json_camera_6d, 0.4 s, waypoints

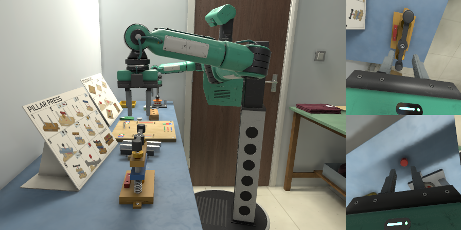R -146 -163 2136, -1 97 24, 97 7 -25, 33. L -99 -10 767, 0 97 24, 100 -1 4, 42. Base. Camera 431, 2 -97 -24
{"right": {"position": [-0.146, -0.163, 2.136], "rotation": [0.259, -0.226, 0.939, 0.966, 0.071, -0.249], "gripper": 0.033}, "left": {"position": [-0.099, -0.010, 0.767], "rotation": [-0.045, -0.238, 0.970, 0.999, -0.010, 0.044], "gripper": 0.042}, "base": [0.000, 0.000, 0.000]}

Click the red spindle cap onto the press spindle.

{"right": {"position": [-0.143, -0.116, 2.148], "rotation": [0.259, -0.227, 0.939, 0.966, 0.078, -0.247], "gripper": 0.033}, "left": {"position": [-0.099, -0.010, 0.767], "rotation": [-0.045, -0.238, 0.970, 0.999, -0.010, 0.044], "gripper": 0.042}, "base": [0.000, 0.000, 0.000]}
